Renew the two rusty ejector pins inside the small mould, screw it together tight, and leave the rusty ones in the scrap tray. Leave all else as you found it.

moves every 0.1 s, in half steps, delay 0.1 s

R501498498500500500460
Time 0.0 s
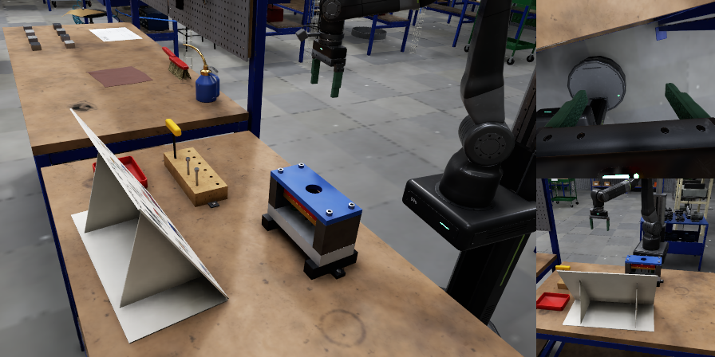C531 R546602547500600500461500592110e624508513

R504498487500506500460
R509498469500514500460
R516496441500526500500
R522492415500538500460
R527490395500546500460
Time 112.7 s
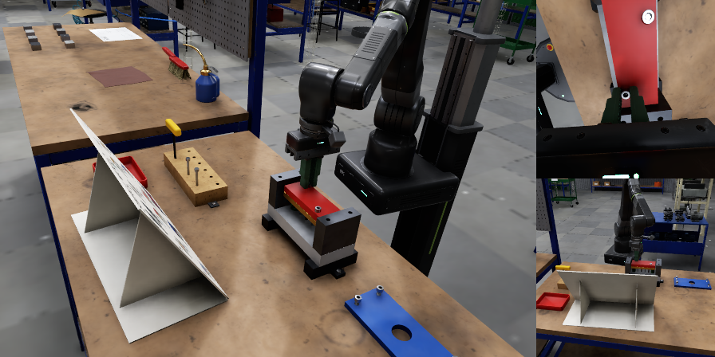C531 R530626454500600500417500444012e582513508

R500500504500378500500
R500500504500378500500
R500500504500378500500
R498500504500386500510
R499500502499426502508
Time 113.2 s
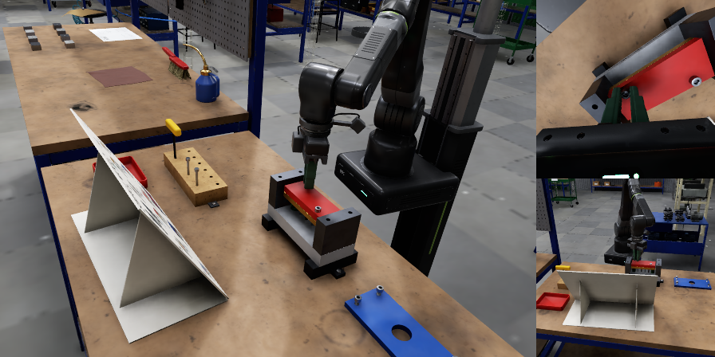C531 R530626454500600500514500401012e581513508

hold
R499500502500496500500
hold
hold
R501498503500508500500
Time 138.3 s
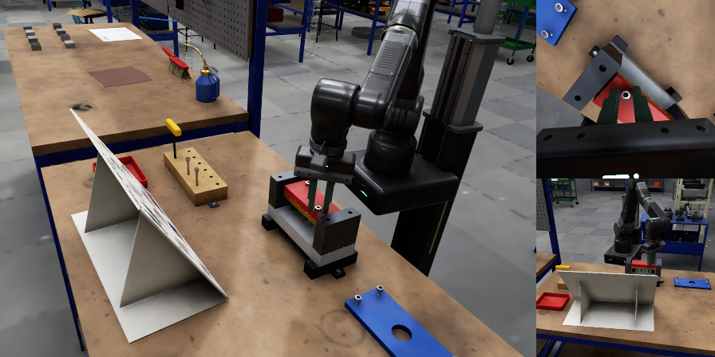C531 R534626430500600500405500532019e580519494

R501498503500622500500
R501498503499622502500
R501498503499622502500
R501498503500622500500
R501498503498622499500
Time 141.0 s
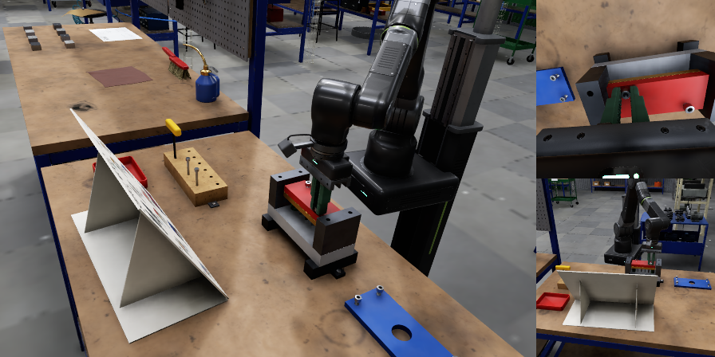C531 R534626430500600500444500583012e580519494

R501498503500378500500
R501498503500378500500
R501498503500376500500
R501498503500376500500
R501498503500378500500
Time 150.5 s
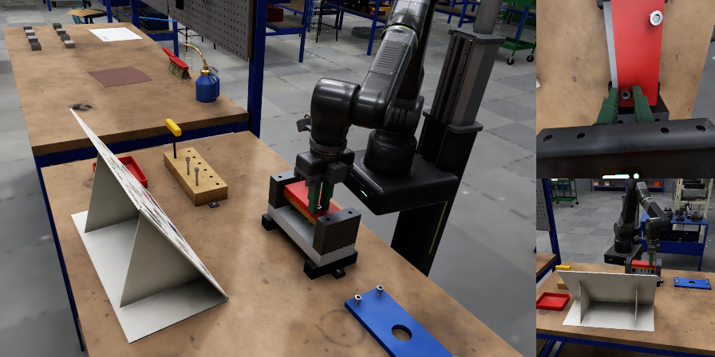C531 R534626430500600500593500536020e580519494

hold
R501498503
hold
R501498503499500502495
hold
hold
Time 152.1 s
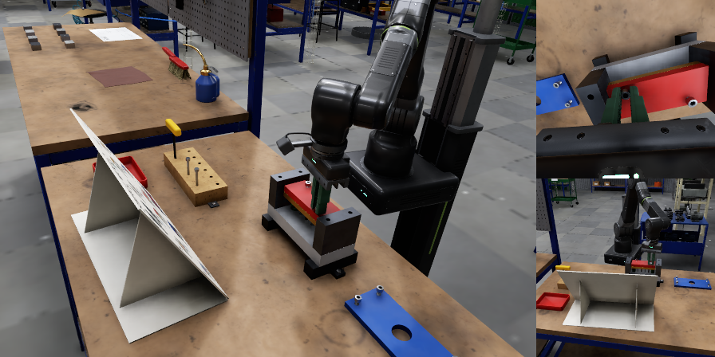C531 R534626430500600500444499583012e580519494

R501496503500378500500
R501496503500378500500
R501496503500378500500
R501496503500378500500
R501494503500378500500
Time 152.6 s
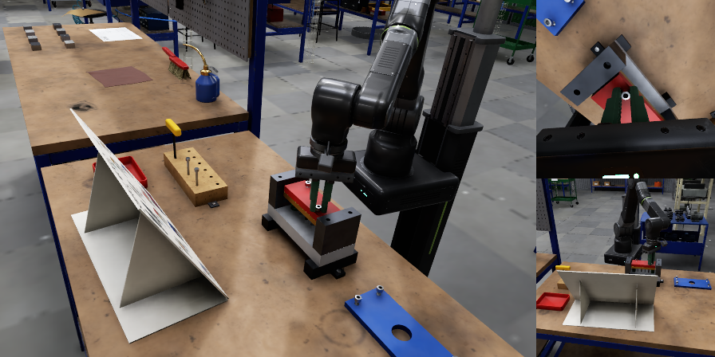C531 R534626430500600500400500496012e580519494

R501494503500378500500
R501494503500378500500
R501494503500378500500
R501494503500378500500
R501494503500378500500
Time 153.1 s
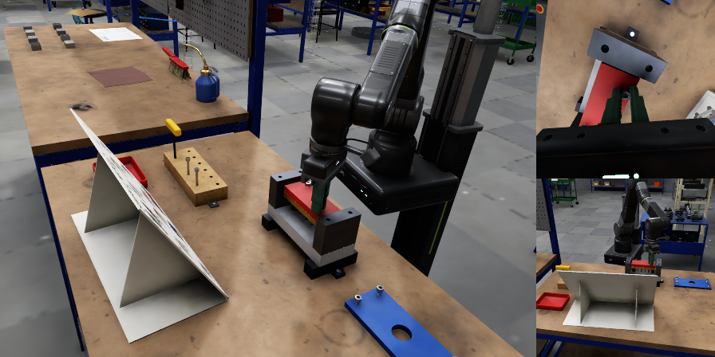C531 R534626430500600500470500405012e580519495

R501494503500376500500
R501498503500386500500
R501500503500428500500
R501500503500472500500
hold
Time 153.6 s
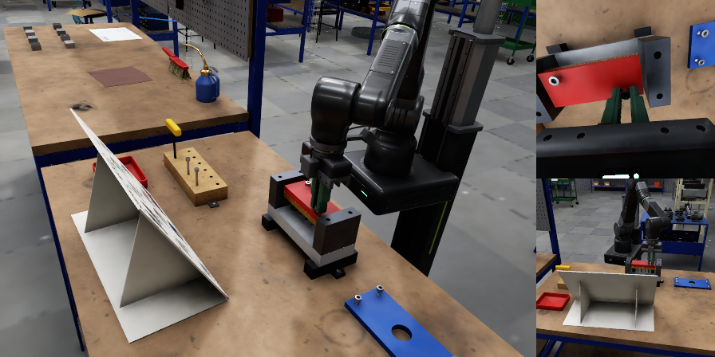C531 R534626430500600500546500411012e580519495

hold
R501498503500500500510
R501498503500500500507
hold
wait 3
R501494503500508500540
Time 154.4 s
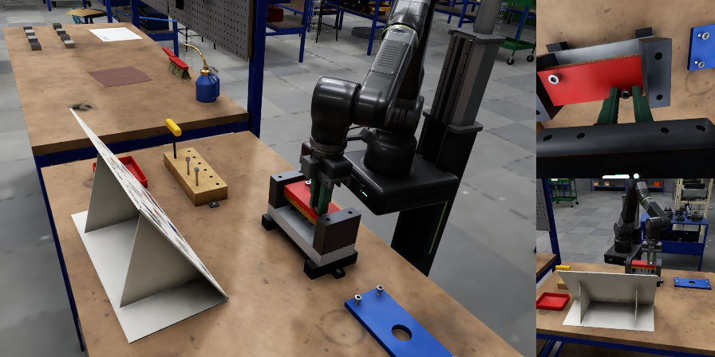C531 R534626430500600500546500411019e580519494

R500482504500542500540
R501470507500578500540
R497468519499600502540
R497476530500610500540
R496486540500614500540
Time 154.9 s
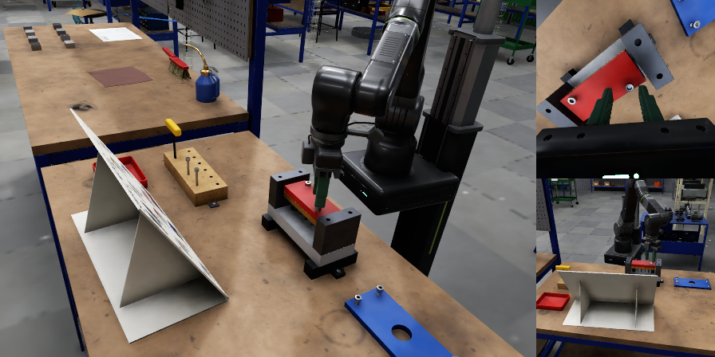C531 R533620433500600500489500401047e581517497

R495494542500612500500
R496498540500600500500
R496498536500584500500
R498498521500550500500
R500500509500518500500
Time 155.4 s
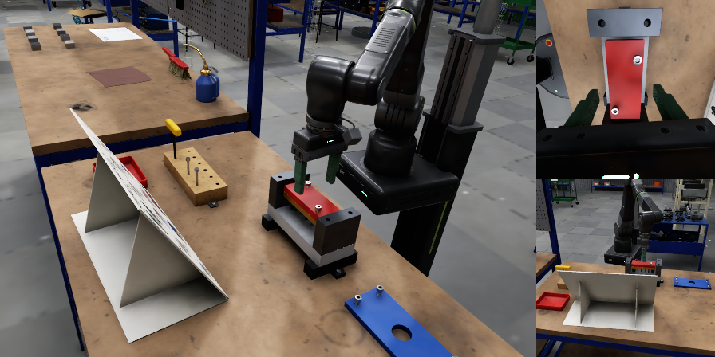C531 R532619442500600500416500446076e582514504

hold
hold
R499512502
R499528502
R501538503
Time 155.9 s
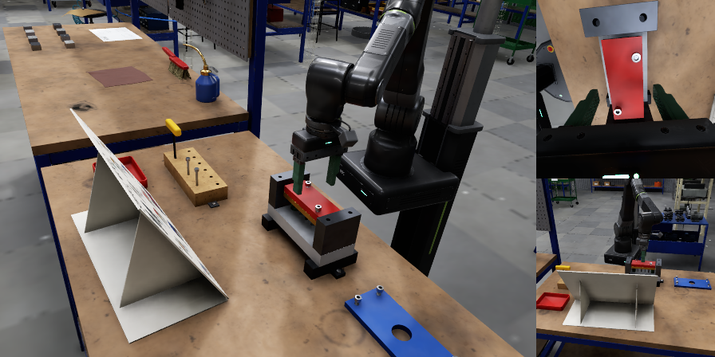C531 R532621442500600500414500449076e582514504

R501538503
R501532503
R502522501
R501510503
hold
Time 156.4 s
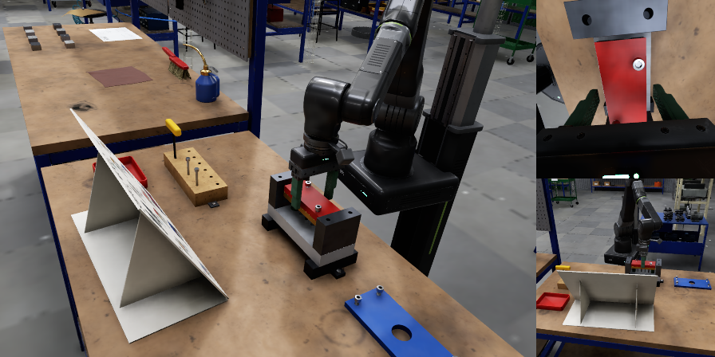C531 R532630442500600500414500449076e580517500

hold
R501498503500500500470
hold
hold
hold
hold
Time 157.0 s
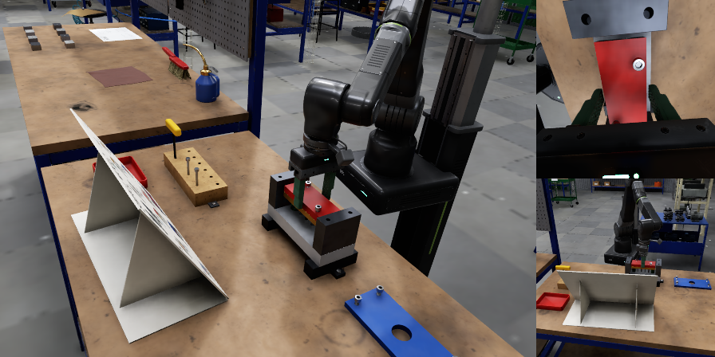C531 R532630442500600500414500449056e580517500

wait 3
R501492503
R501486503
R501480503
R501476503
R501482503
R501484503
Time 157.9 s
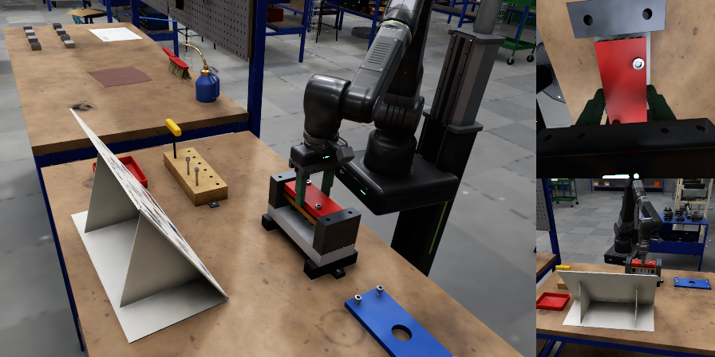C531 R532628442500600500414500449056e580516501

hold
hold
hold
R502472501
R500452500
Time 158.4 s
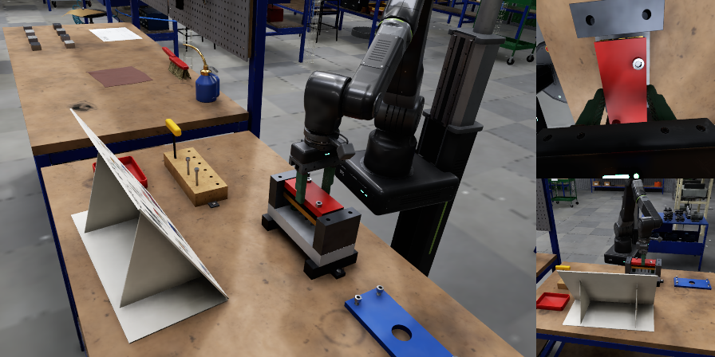C531 R532625442500600501414501449056e581516502

R494438499
R485440495
R464458482
R445482471
R428502460
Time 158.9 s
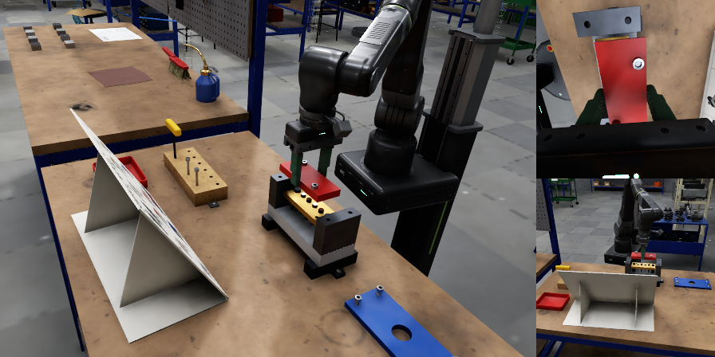C531 R525615438500600500414501449056e579516501

R418512457
R418524457
R424536460
R438552467
R452568476
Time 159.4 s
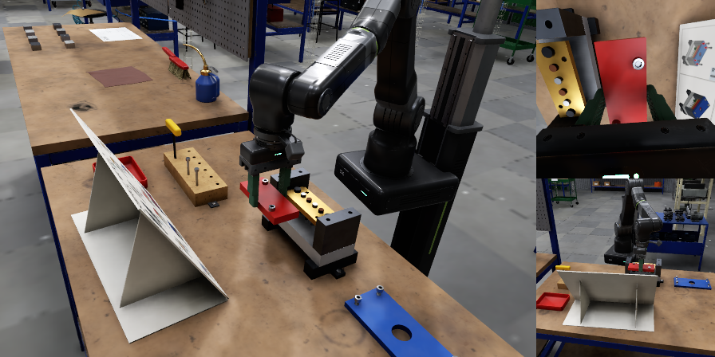C531 R506623427501600501414501449056e567526490

R470584485
R484590492
R496588500
R501576503
R503556504
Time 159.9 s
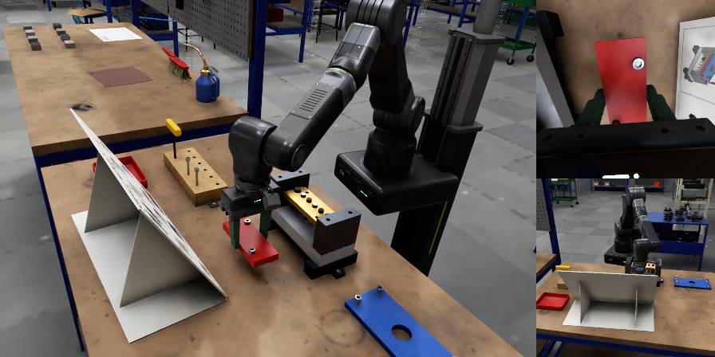C531 R499647424500600500414501449056e558538479

R503536504
R503522504
R503516504
hold
R501498503
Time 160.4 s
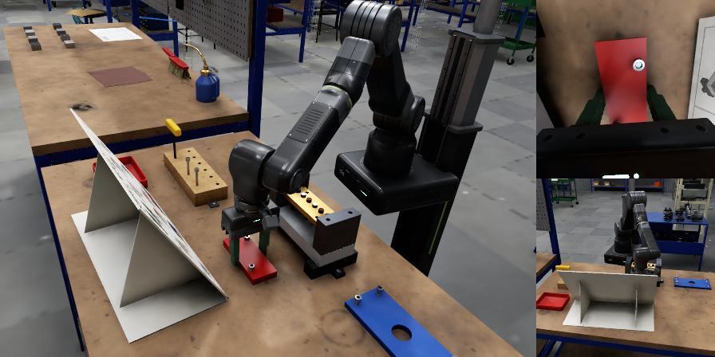C531 R500656424500600500414500449056e555543475

hold
hold
R501500503499500502520
hold
R502500501500500500500
hold
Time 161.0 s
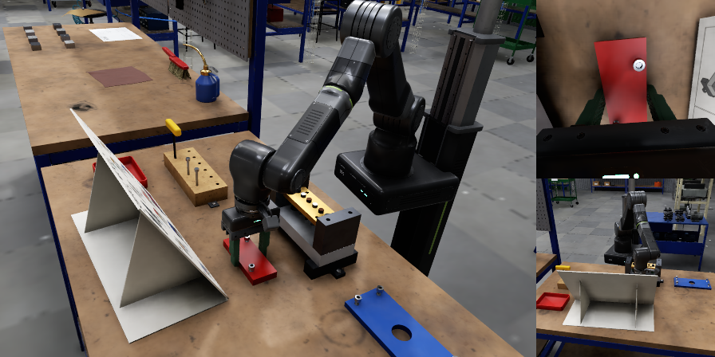C531 R500656424500600500414500449067e555543475

hold
hold
R501488503
R501472503
R503446504500500500460
R506422505500500500460
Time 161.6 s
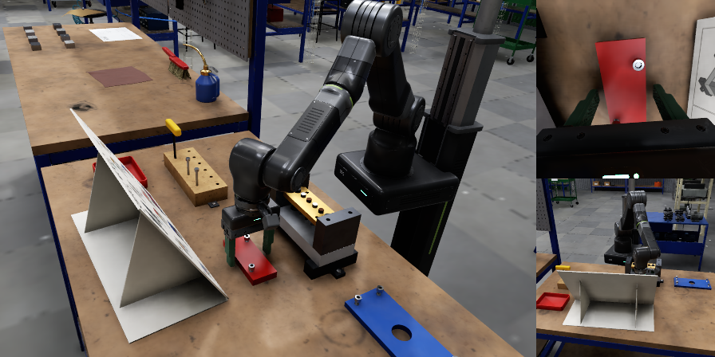C531 R500654424500600500414500449076e556543476

R515408510500500500460
R525408517
R539416524500500500468
R556428532
R570442539
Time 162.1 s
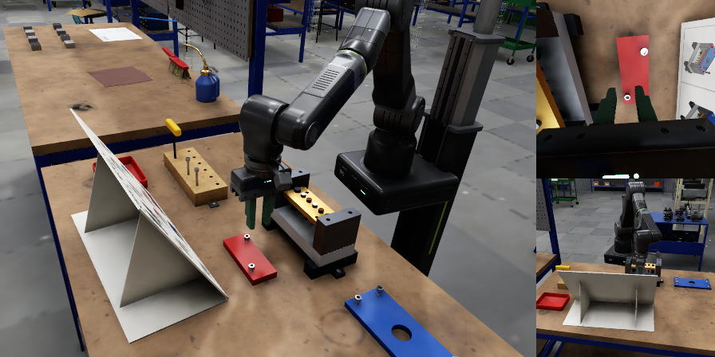C531 R505633427500600500414500449023e563531485

R583456548
R586466552
R583474548
R567482540
R547488528
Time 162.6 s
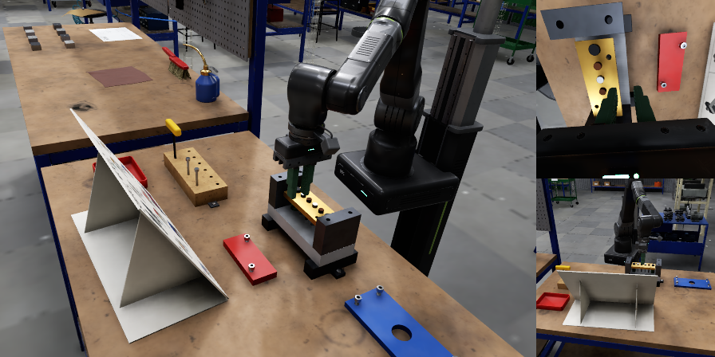C531 R525622438499600500414500449023e578517500

R526492515
R510496507
hold
hold
hold
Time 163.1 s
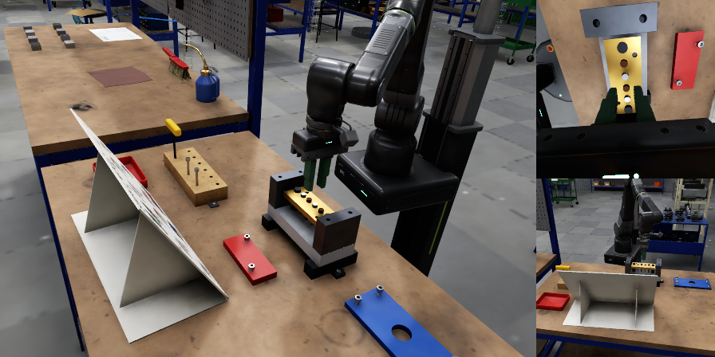C531 R532620442500600500414500449023e582514504

R497512510
R493526514
R493538514
R495540511
R496532507
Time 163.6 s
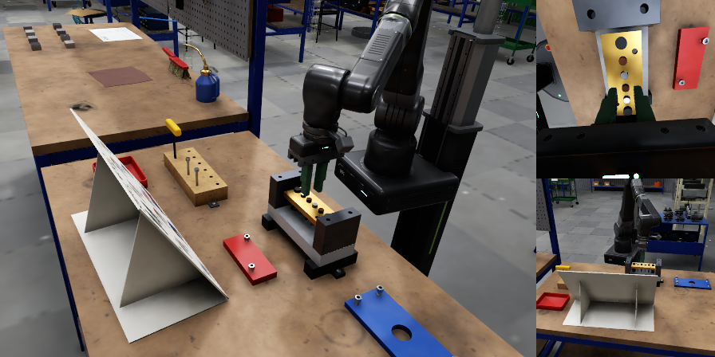C531 R531626444500600500414500449023e580516502

R500522504
R501510503
hold
hold
R501498503500500500484
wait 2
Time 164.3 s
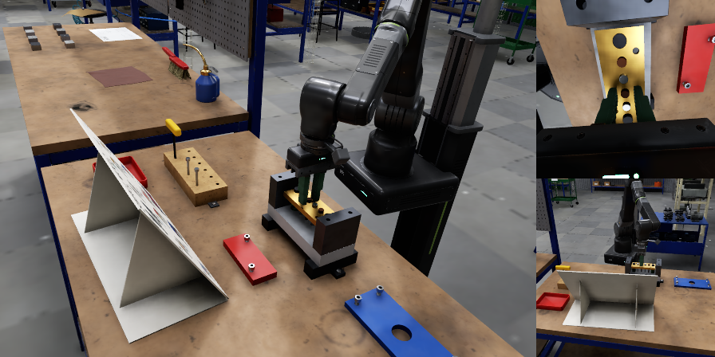C531 R530630444500600500414500449023e579516501

hold
hold
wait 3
R501482503
R501462503
R502434501
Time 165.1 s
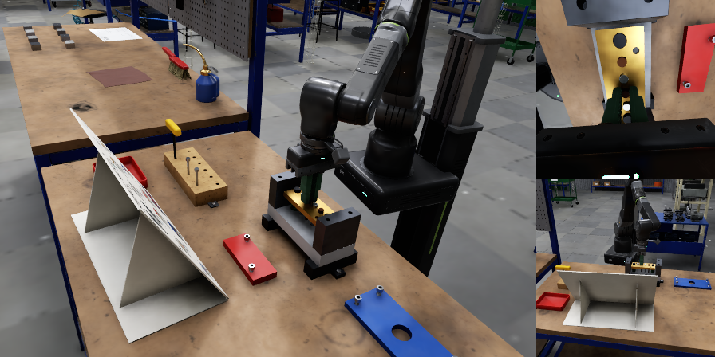C531 R530629444500600501414500449011e580516501

R501414503
R499400502
R496396503
R488412507497500501500
R473438514495502502500
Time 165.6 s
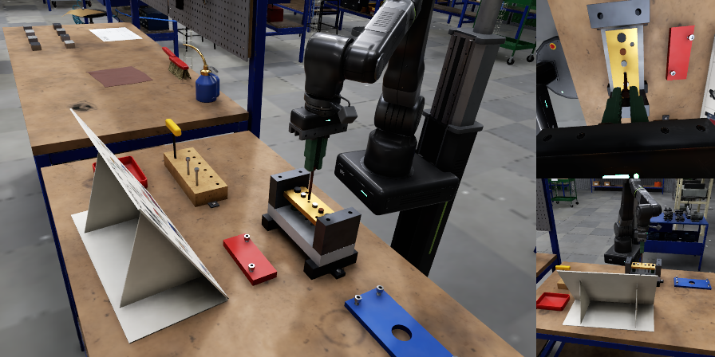C531 R530607444500600500414500449011e584512510

R453466523493502501500
R433486532492502503500
R412500539489504504500
R395508546487504505500
R384514550487504505500
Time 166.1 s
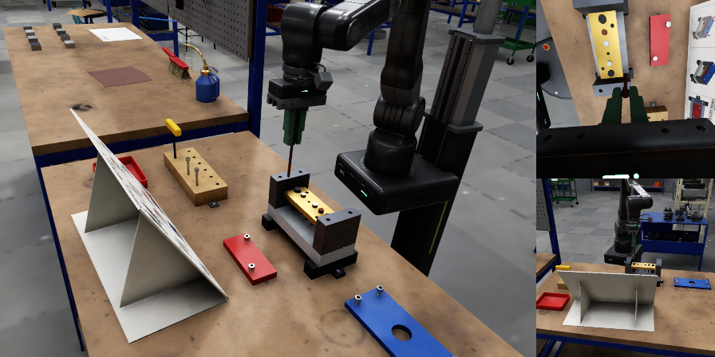C531 R516599451498600493413495451011e581511515

R383514551486504506500
R384514550484504505500
R386514551484504505500
R386514551487504505500
R386512551487504505500
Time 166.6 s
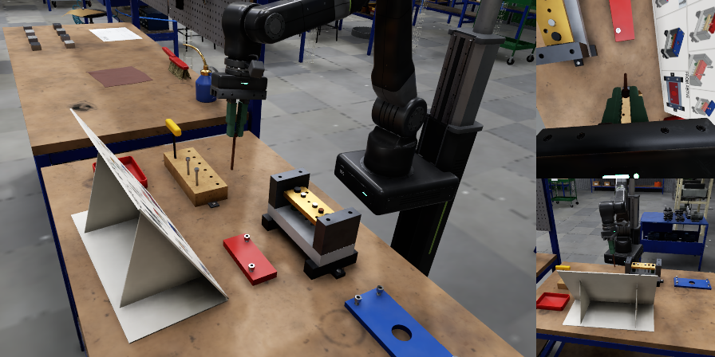C531 R485603463494598480412486455011e566515515

R386512551485504504500
R386512551485506504500
R386512551484504505500
R386512551484504505500
R386512551485504504500
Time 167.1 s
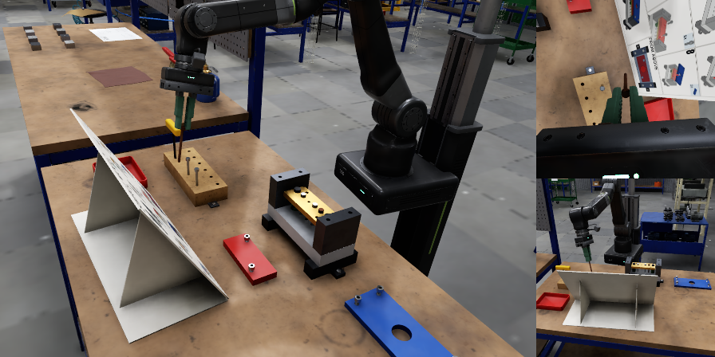C531 R454606477491594467411477461011e546524518

R386512551485504504500
R387514549485504504500
R390516546485504504500
R404530542486504502500
R422546535487504503500
